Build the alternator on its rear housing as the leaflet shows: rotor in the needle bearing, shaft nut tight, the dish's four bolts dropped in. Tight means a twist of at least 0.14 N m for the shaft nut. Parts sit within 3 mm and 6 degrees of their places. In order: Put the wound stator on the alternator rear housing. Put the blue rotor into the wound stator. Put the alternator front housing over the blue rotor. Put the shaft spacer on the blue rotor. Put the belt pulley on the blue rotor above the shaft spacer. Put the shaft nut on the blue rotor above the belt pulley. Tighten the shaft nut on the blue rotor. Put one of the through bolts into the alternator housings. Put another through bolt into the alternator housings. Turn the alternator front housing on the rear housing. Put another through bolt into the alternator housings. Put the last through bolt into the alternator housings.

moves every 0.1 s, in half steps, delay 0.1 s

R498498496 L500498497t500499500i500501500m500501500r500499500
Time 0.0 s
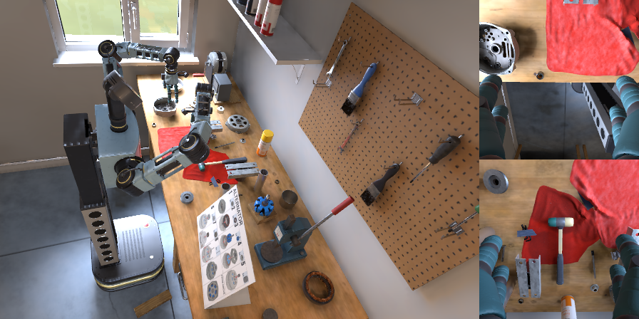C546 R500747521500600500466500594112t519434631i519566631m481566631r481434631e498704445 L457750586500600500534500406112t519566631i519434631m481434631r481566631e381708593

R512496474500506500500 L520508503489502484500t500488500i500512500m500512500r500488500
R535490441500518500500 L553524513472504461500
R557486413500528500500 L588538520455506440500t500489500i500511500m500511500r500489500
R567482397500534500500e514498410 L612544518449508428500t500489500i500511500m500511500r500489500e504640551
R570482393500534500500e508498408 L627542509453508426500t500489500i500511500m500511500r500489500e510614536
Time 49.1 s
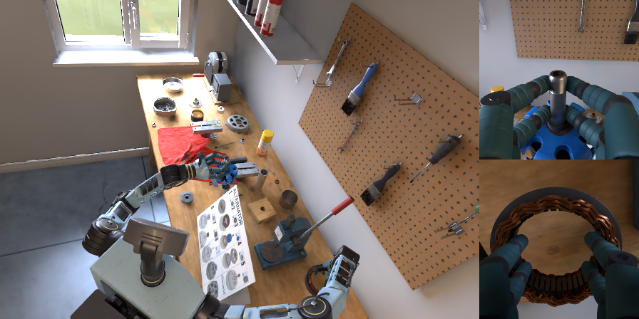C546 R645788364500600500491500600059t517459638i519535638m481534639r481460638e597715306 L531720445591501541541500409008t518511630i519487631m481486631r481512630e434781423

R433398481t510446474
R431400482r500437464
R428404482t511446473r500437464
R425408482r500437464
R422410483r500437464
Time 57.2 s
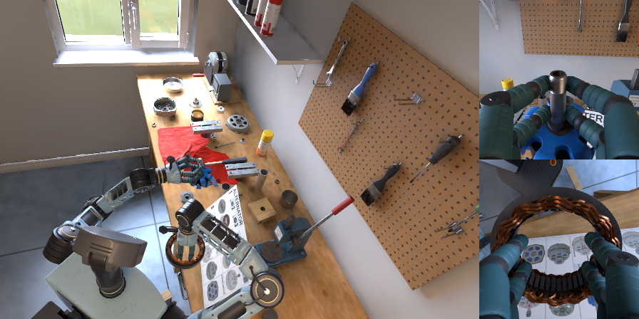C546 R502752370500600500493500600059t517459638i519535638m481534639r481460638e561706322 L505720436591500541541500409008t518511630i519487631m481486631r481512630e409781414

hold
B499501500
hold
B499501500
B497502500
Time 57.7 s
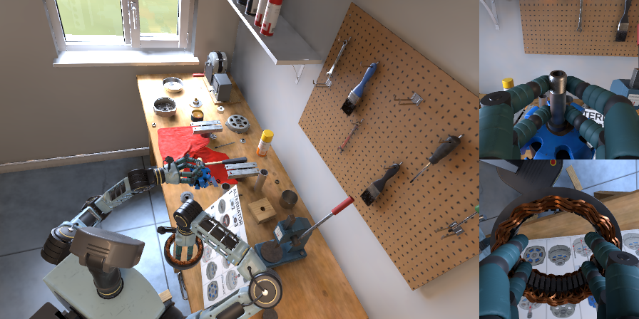C546 R501752370500600500493500600059t517459638i519535638m481534639r481460638e560706321 L505720436591501541541500409008t518511630i519487631m481486631r481512630e408781413

B496503500
B495504500
B494505500
B493506500
B493506500
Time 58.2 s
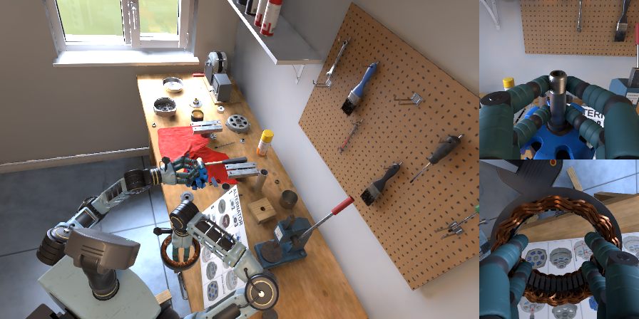C546 R498752369500600501493499600059t517459638i519535638m481534639r481460638e557706320 L501720434591500541541500409008t518511630i519487631m481486631r481512630e405781412

B492506500
B492506500
B492507500
B492507500
B492506500
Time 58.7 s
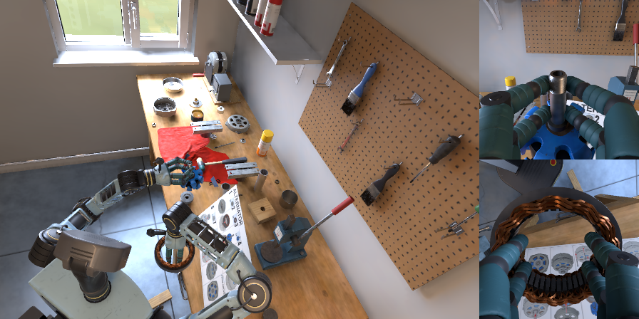C546 R493752367500600501493499600059t517459638i519535638m481534639r481460638e552706319 L496720433591500541541500409008t518511630i519487631m481486631r481512630e400781411

B493505500
B494505500
B495504500
B496503500
B497503500
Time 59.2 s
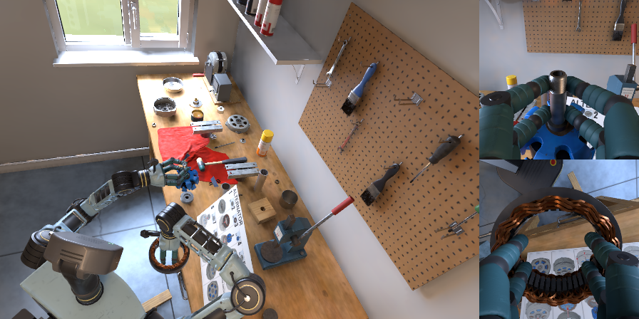C546 R489752365500600500493500600059t517459638i519535638m481534639r481460638e548706317 L492720431591500541541500409008t518511630i519487631m481486631r481512630e396781409

hold
hold
B499500500
B497502500
B496503500
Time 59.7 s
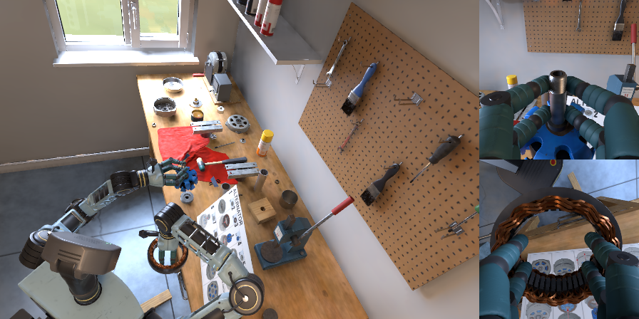C546 R488752365500600500493500600059t517459638i519535638m481534639r481460638e547706317 L491720431591501541541500409008t518511630i519487631m481486631r481512630e395781409

B496504500
B495504500
B493505500
B492506500
B492506500
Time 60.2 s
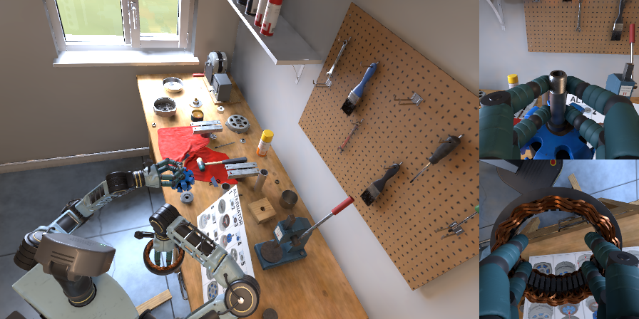C546 R485752364500600500493500600059t517459638i519535638m481534639r481460638e544706315 L488720430591500541541500409008t518511630i519487631m481486631r481512630e392781407

B492506500
B492507500
B492507500
B493506500
B493505500
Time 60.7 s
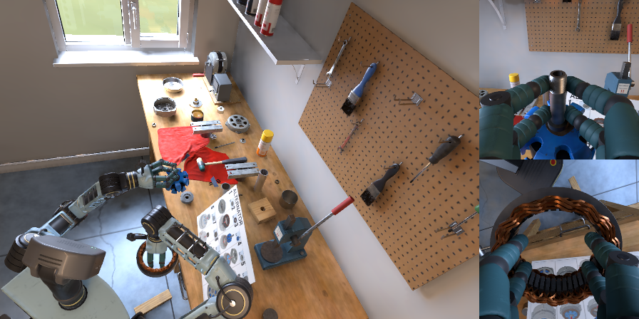C546 R479752362500600500493500600059t517459638i519535638m481534639r481460638e538706314 L483720428591500541541500409008t518511630i519487631m481486631r481512630e387781405

B494505500
B494505500
B495504500
B497503500
B498502500
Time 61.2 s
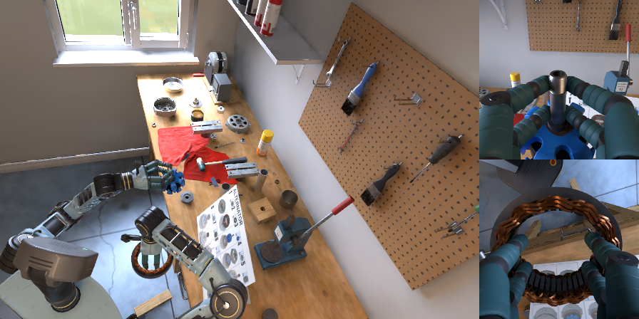C546 R475752360500600500493500600059t517459638i519535638m481534639r481460638e535706312 L479720426591500541541500409008t518511630i519487631m481486631r481512630e383781404

hold
hold
B499501500
B497502500
B496503500
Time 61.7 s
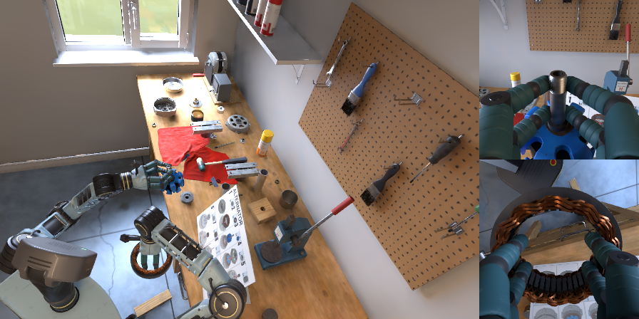C546 R475752360500600500493500600059t517459638i519535638m481534639r481460638e534706312 L479720426591501541541500409008t518511630i519487631m481486631r481512630e382781404

B495504500
B494505500
B493506500
B492506500
B492506500
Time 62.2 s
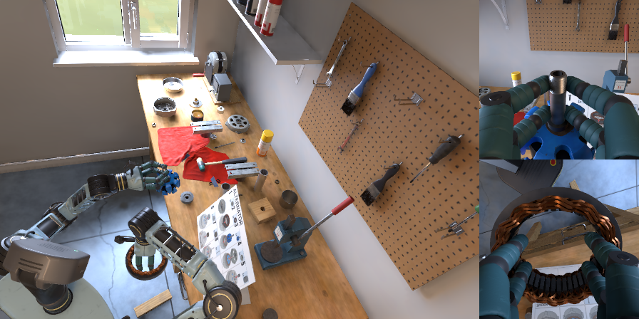C546 R471752359500600500493499600059t517459638i519535638m481534639r481460638e530706311 L474720425591500541541500409008t518511630i519487631m481486631r481512630e378781402

B492507500
B492507500
B492506500
B492506500
B493506500
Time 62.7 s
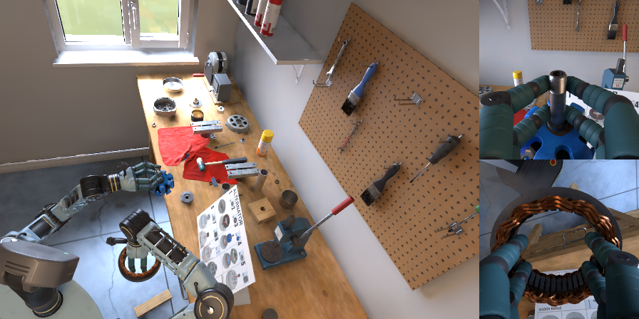C546 R466752357500600500493500600059t517459638i519535638m481534639r481460638e525706309 L469720423591500541541500409008t518511630i519487631m481486631r481512630e373781400

B494505500
B495504500
B496503500
B497502500
hold
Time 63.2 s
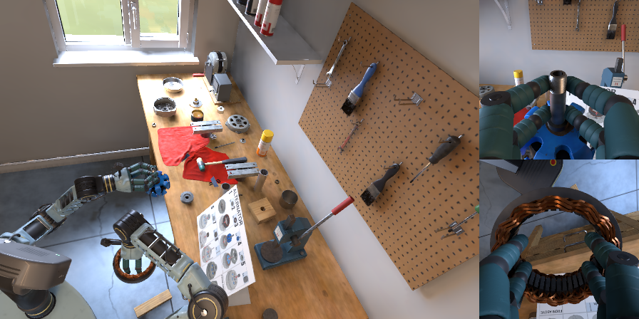C546 R462752356500600500493500600059t517459638i519535638m481534639r481460638e521706307 L466720422591500541541500409008t518511630i519487631m481486631r481512630e369781399

hold
B499501500
B498502500
B496503500
B495504500
